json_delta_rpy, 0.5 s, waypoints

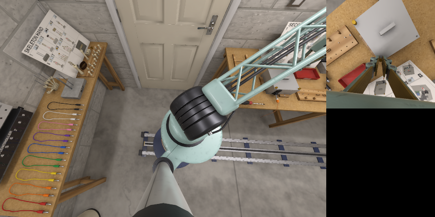R -252 -943 919, 0 0 -100, 100 0 0, 12. Base. Head -45 69. Camera 20 170 1627, 26 -26 -93, -71 -71 0

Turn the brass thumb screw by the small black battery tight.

{"arm": {"position": {"x": 0.1, "y": 0.0, "z": 0.0}, "rotation": {"roll": 0.0, "pitch": 0.1, "yaw": -47.5}, "grip": 0.00}}
